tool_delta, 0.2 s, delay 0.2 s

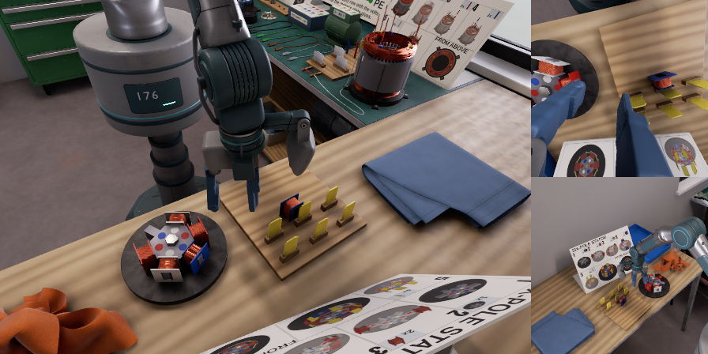R -17 445 378, 6 100 0, 100 -6 5, 53. Camera 1358, 2 71 70, 100 -3 0

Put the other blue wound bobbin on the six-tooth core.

R565581509506503444500
